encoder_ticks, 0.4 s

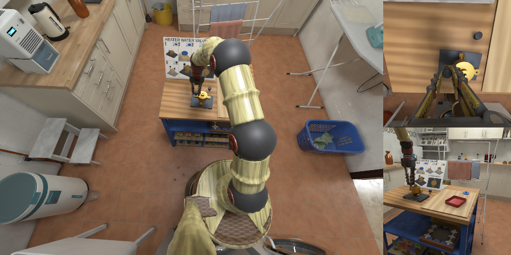R joints -13 36 27 72 0 45 -167, 691 159 122, 0 0 -100, 0 -100 0, 25. Torso joints 308. Camera 40 195 956, 41 0 -91, 0 -100 0
1896,2457,2355,2867,2050,2555,148,25,308

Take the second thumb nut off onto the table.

1895,2455,2353,2867,2049,2558,144,15,308
